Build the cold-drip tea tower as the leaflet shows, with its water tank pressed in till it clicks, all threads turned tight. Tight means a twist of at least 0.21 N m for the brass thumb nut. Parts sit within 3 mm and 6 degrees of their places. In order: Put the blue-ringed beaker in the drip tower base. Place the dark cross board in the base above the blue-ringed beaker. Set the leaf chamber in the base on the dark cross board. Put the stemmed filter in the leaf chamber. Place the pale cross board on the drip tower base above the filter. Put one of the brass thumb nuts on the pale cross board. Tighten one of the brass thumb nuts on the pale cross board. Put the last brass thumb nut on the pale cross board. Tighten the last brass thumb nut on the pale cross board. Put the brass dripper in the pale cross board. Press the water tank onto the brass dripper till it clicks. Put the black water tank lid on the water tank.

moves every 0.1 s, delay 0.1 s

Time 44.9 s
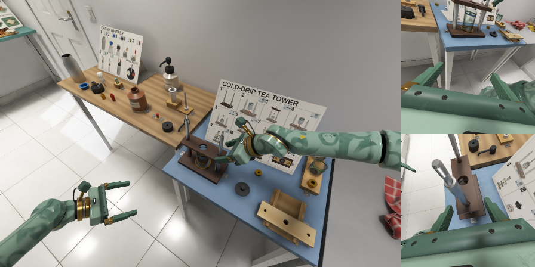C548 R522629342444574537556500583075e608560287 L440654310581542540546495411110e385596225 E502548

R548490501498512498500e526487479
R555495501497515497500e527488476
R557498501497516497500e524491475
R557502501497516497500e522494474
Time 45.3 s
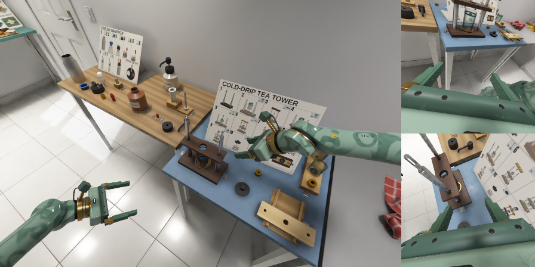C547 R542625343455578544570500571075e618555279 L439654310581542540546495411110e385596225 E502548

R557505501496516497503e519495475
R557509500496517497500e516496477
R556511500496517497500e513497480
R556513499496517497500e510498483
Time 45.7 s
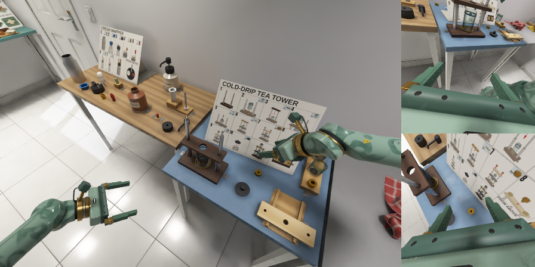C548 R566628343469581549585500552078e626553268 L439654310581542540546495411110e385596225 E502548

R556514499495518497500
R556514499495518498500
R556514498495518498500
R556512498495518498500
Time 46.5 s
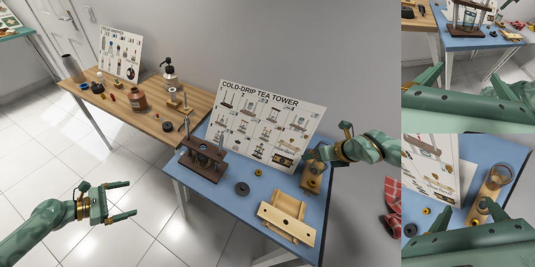C548 R612638341498589545600500505078e632552257 L439654310581542540546495411110e385596225 E502548

R524504499498508500500
R512501499499504500500
R504500499
hold
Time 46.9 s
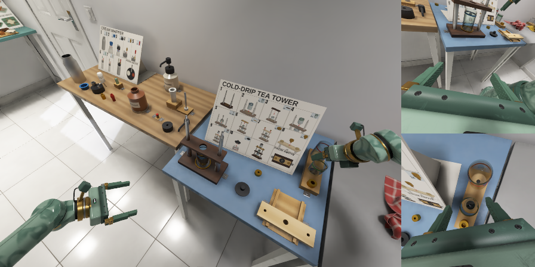C548 R621640341502591542600501495078e632552257 L439654310581542540546495411110e385596225 E502548

hold
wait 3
R499500500
hold
hold
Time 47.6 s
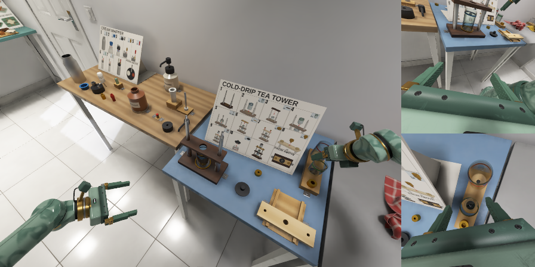C548 R621640341502591542600500495078e632552258 L439654310581542540546495411110e385596225 E502548

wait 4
R499511500
R499523500
R498530500500501500500
R499530500
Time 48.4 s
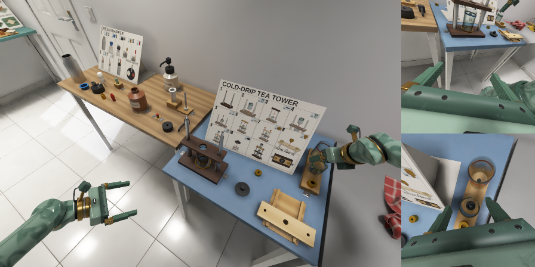C547 R620645341502591542600500495078e631554259 L439654310581542540546495411110e385596225 E502548

R499525499
R500517499
R500508500
R500503500
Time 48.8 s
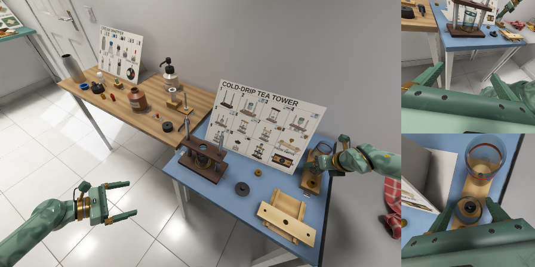C548 R620655341502591542600500494078e628560262 L439654310581542540546495411110e385596225 E502548

hold
hold
R500499500500500500460
R500499500500500500460
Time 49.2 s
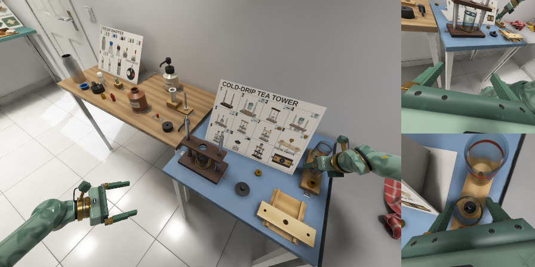C548 R620656341502591542600500494078e627560263 L439654310581542540546495411110e385596225 E502548

R500499500500500500460
R500500499500500500490
R500500499500500500490
R500500499500500500490
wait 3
R500500500
hold
hold
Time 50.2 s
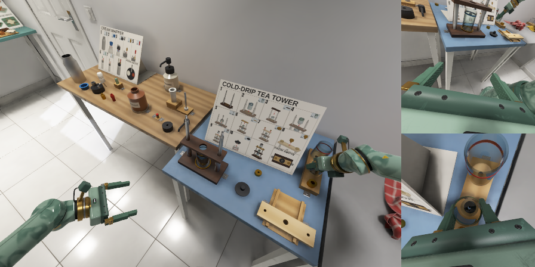C548 R620656341502591542600500494051e627560263 L439654310581542540546495411110e385596225 E502548

R500489500
R499477500
R495469501
R488467502
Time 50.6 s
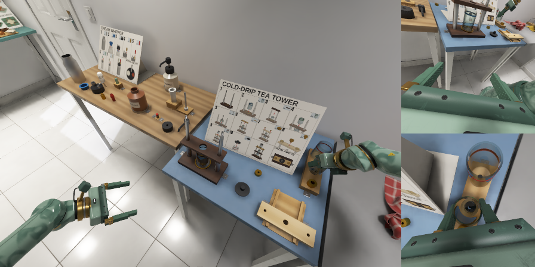C548 R620652341502591542600500494051e629558261 L439654310581542540546495411110e385596225 E502548

R474469505
R461472508e498490509
R453475510e494492516
R451475510500499500500e491493520
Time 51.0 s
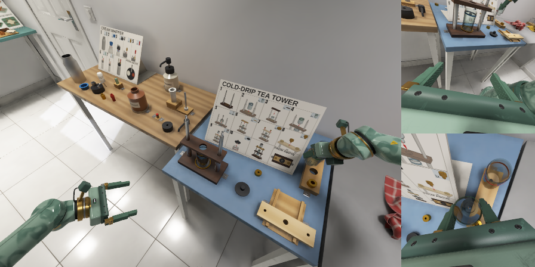C547 R610639343502591542600500494051e630553261 L439654310581542540546495411110e385596225 E502548

R451475510
R452476510500500500500
R452477510
R451477511500501500500
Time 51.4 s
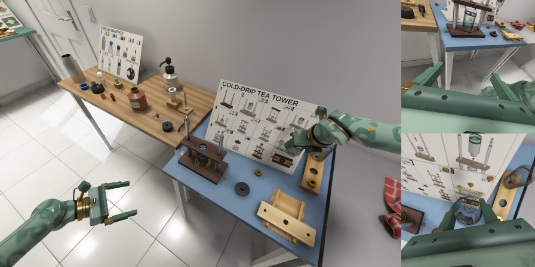C548 R587628348502591542600500494051e626550270 L439654310581542540546495411110e385596225 E502548

R450477511500503500500
R450479511500504500500
R450480512500505500500e470491532
R450481512500506500500
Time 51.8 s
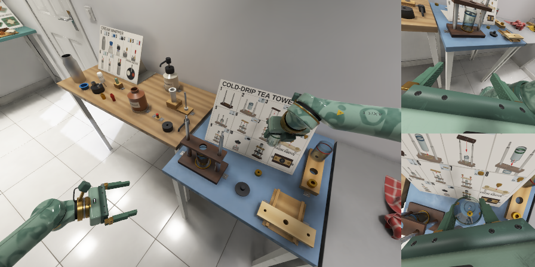C548 R566619353504591542599500490051e617549282 L439654310581542540546495411110e385596225 E502548

R450482512500508500500
R450484512500509500500
R450486512500510500500
R449487512501512500500
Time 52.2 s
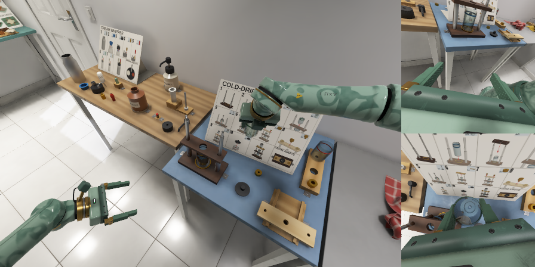C548 R545611359510591541597500478051e600545295 L439653310581542540546495411110e385596225 E502548

R448491509501513500500
R447496504500513501500
R448503498500513501500
R451510491500512500500
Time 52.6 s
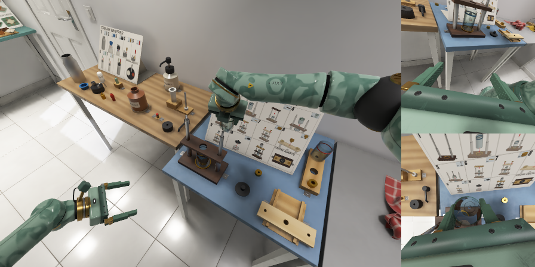C548 R526609362516591539592500462051e578544304 L440653310581542540546495411110e385596224 E502548

R458516485501510500500e455504503
R467519482501508500500e465504500
R478517484500505500500e478506498
R486514487500503501500e486507499
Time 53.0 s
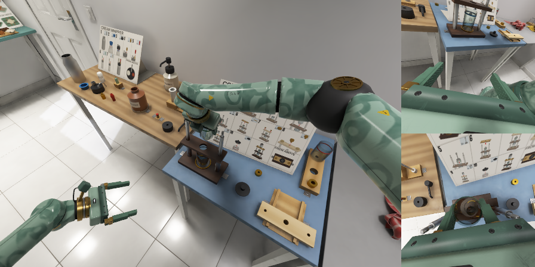C548 R506616356522591536585500447051e558547306 L440654310581542540546495411110e385596225 E502548

R493508492e493505500
hold
R500499499499500500500
R501499500
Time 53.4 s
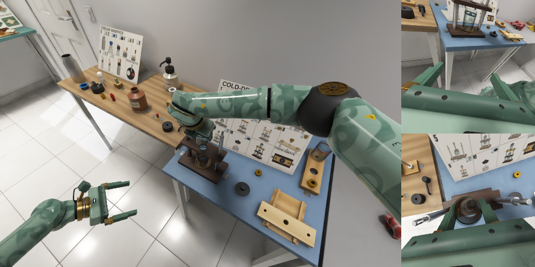C548 R504619353523591536584501445051e555549306 L440654310581542540546495411110e385596225 E502548

hold
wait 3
R501499499
hold
hold
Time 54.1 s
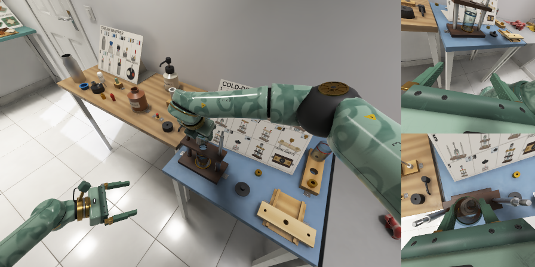C548 R504619353523591535584500445051e555549306 L440654310581542540546495411110e385596225 E502548

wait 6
R501504500
R502508500
R502509500
R501507500
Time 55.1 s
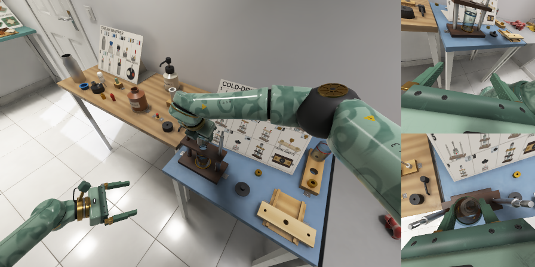C548 R504620354523591535584500445051e555550306 L440654310581542540546495411110e385596225 E502548

hold
Re499497500
hold
hold
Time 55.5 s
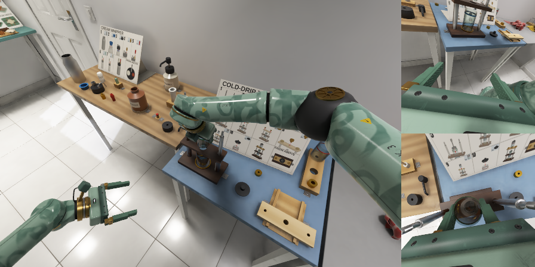C548 R504623354523591535584500445051e554551305 L439654310581542540546495411110e385596225 E502548

R501500499
R501501499
R501502499
R500504499
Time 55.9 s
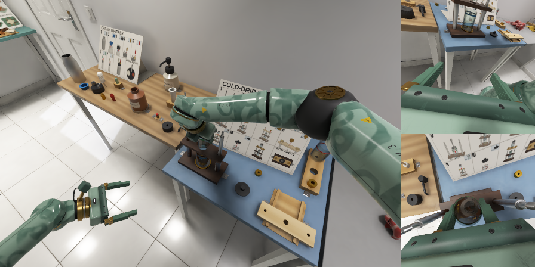C548 R505623354523591535584500445051e554550305 L440654310581542540546495411110e385596225 E502548

R500505500
R500505500
R500505499
R500505499
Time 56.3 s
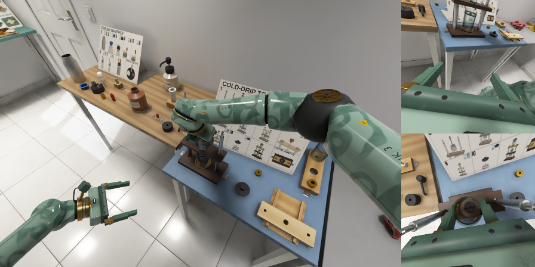C548 R505625354523591535584500445051e554552305 L440654310581542540546495411110e385596225 E502548

R500505499
R500504500
R500503500
R500502500
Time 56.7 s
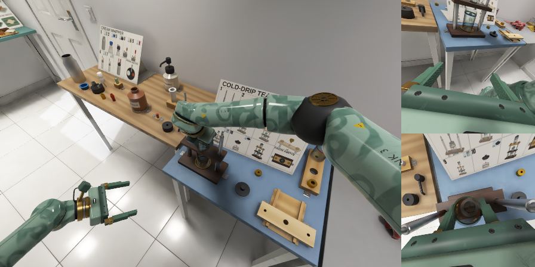C548 R505628354523591535584500445051e554553305 L440654310581542540546495411110e385596225 E502548

R500502499
R500502499
R500502500
R500502500
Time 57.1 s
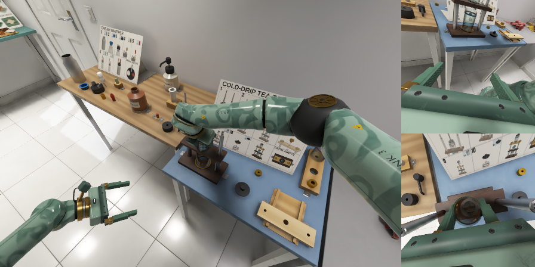C548 R505629353523591535584500445051e553554305 L439654310581542540546495411110e385596225 E502548

R500502499
R500503499
R500504499
R500499500500500500500
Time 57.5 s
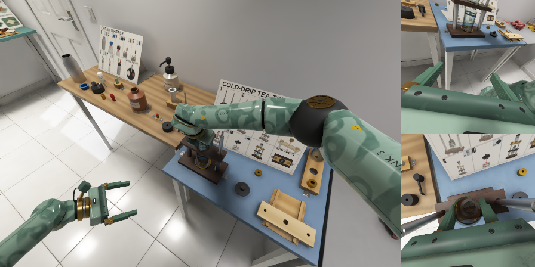C547 R505629354523591535584500445051e553555305 L439654310581542540546495411110e385596225 E502548

hold
hold
R501500499
hold
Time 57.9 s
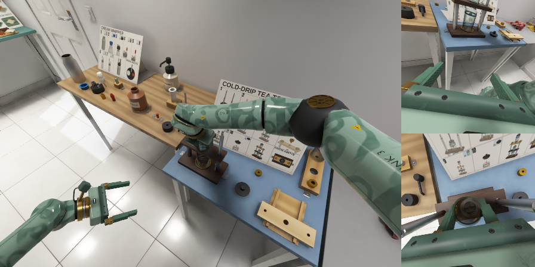C548 R505629354523591535584500445051e553554305 L440654310581542540546495411110e385596225 E502548

hold
R500500499500500500515
hold
hold
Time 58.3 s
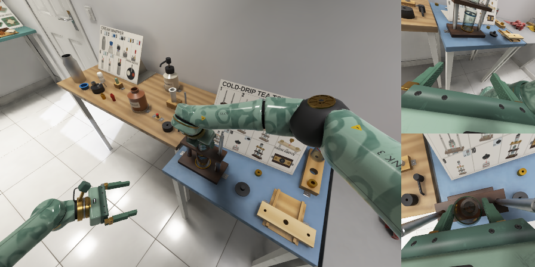C548 R505629353523591536584500445066e553554305 L439654310581542540546495411110e385596225 E502548

hold
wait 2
R494493491e498489501
R489486482500500500497e496482502
R488480480499499500500e498481502
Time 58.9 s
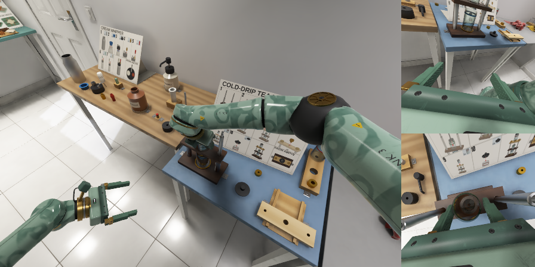C548 R503628351523591536584501445066e553553305 L439654310581542540546495411110e385596225 E502548

R491477485499498500489e501483502
R501472501498495501500e509481503
R512468516497491501490
R522464526497488501500
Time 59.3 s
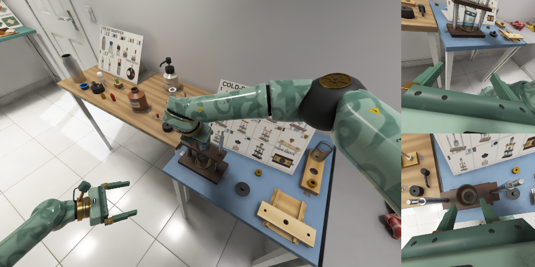C548 R501617348520591535587500450043e554545306 L440654310581542540546495411110e386596225 E502548

R529465528497486501496
R537469526497485501500
R544475522497484501500
R549480517498483501500
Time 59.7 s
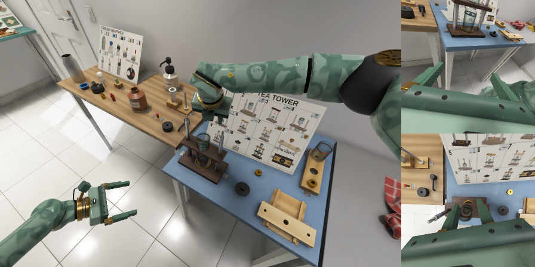C548 R515603359511593534595500469039e567536306 L440654310581542540546495411110e385596225 E502548

R552483514498482501500
R553485512499482500500
R554486511500483500500
R554486509500483500500
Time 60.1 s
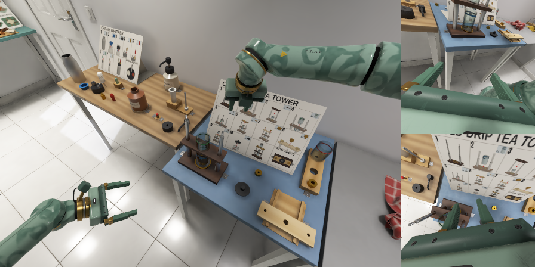C548 R536596365501594534600500495039e587533301 L439654310581542540546495411110e385596225 E502548

R553485508501482500500
R549486508501483499500
R544488506501486499500
R534490505501489500500
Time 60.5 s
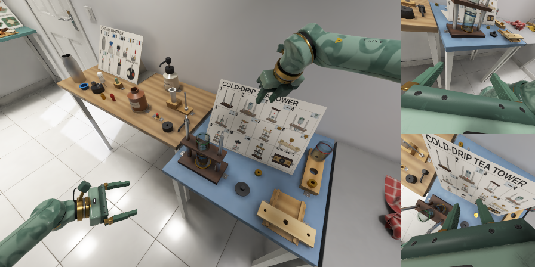C547 R558591368493594534598500520039e603531293 L439653310581542540546495411110e385596225 E502548

R524493503501492500500
R512497501
R504498500500499500500
hold
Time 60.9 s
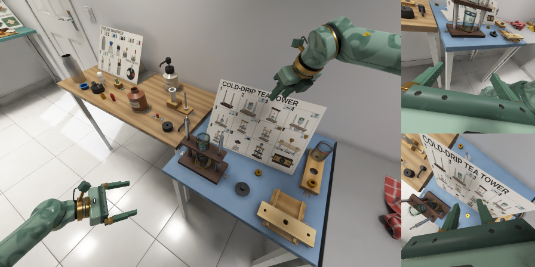C548 R567588370489593534596500529039e609531289 L439654310581542540546495411110e385596225 E502548

hold
hold
B502500501
B505499504
B509499506
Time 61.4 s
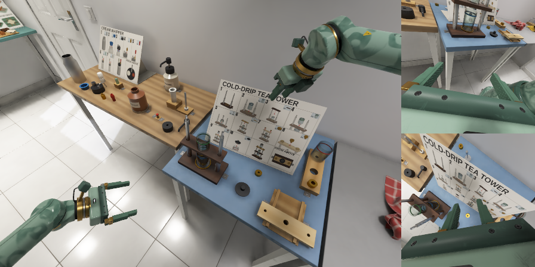C547 R567588370489593534596500529039e609531289 L439653310581542540546495411110e385596225 E502548

R500501501 B513498509
B516498511
B519498513
B522497515
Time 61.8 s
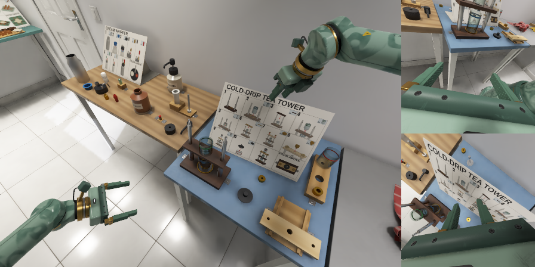C548 R567588370489593534596500529039e609531287 L439654310581542540546495411110e385596224 E502548

B525497517
B528497519
B529497520
B530496521
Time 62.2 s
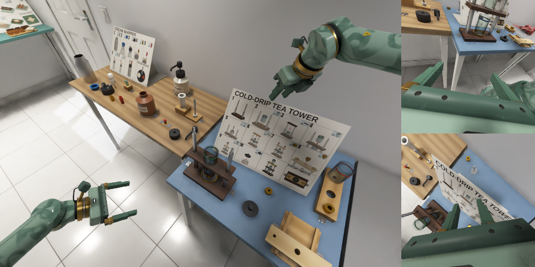C547 R567588370489593534596500529039e609531286 L439654310581542540546495411110e385596224 E502548

B531496521
B532496521
B531496521
B530497521
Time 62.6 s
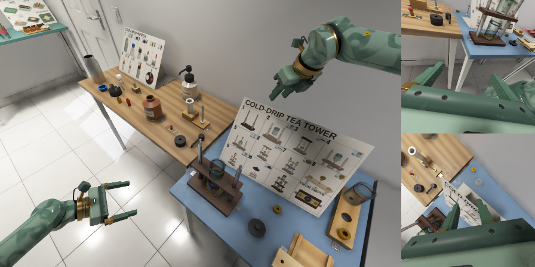C548 R567588370489593534596500529039e609531286 L439654310581542540546495411110e385596224 E502548

B529497520
B528497519
B526497518
B524497516
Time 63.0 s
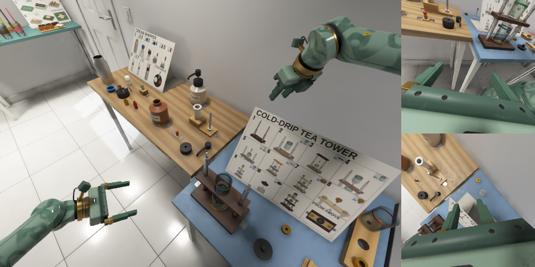C548 R567588370489593534596500529039e609531286 L439654310581542540546495411110e385596224 E502548

B521497514
B517498512
B513498510
B510498507
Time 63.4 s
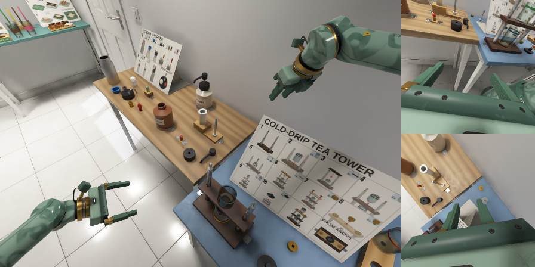C548 R567588369489593534596500529039e609531288 L439654309581542540546495411110e385596224 E502548

B507499504
hold
hold
hold
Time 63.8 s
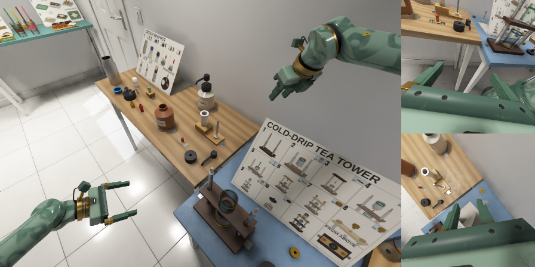C548 R567588369489593534596500529039e609531288 L439654309581542540546495411110e385596224 E502548

hold
hold
hold
hold
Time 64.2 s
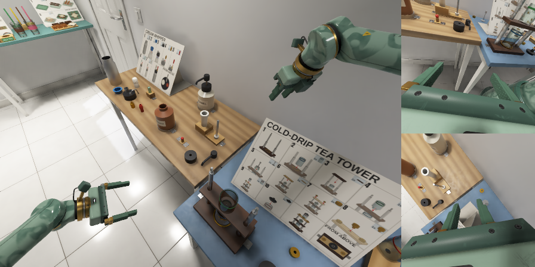C548 R567588370489593534596500529039e609531288 L439654310581542540546495411110e385596224 E502548

E498500
E481501
E453502
E424504
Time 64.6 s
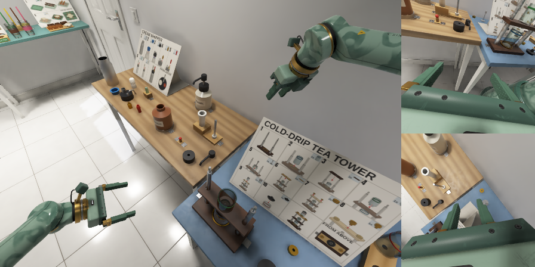C548 R561588372488593534595500533039e607531293 L437654307580542543549495413110e386596220 E500548

E410505
E419504
E446503
hold
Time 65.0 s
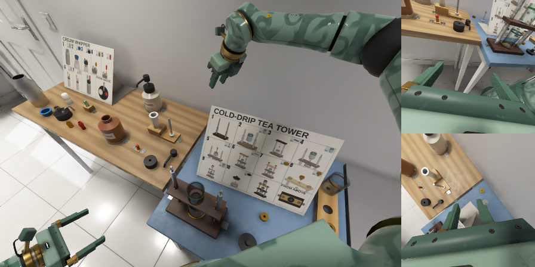C549 R510588385477593528578500563039e579531325 L414653282561542567576495435110e395596183 E480549

hold
hold
hold
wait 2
R506510502500497500500
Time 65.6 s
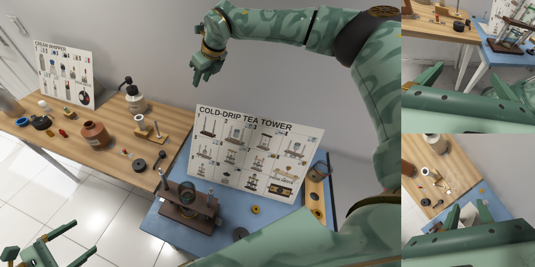C549 R501588385476593526574500567039e574531330 L411653277557542571579495439110e399595177 E477549

R512523505501494500500
R517535508501491501500
R521540509500490501500
R523544509500490500500
